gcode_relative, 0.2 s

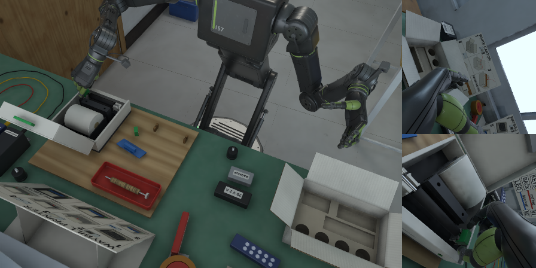R 473 -403 94, 0 -39 -92, 99 10 -4, 22, tips 15 22 124, 15 73 125, 7 44 65, -10 41 57, -22 40 52. L 351 447 311, 83 -55 1, -52 -78 35, 96, tips 15 12 123, 21 -106 124, 4 -106 125, -13 -107 122, -28 -104 102. Base. Camera 1064 369 1004, -55 -26 -79, -49 87 5

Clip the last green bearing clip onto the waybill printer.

T1 G91 G1 X-0.7 Y-0.7 Z2.1 A0.0 B0.0 C0.0 S22.2
T1 M100 (thumb) -0.4 1.1 0.7
T1 M100 (index) -0.1 -3.2 -0.1
T1 M100 (middle) 0.0 -1.0 2.9
T1 M100 (ring) 0.0 0.8 3.3
T1 M100 (little) 0.8 -1.1 0.5
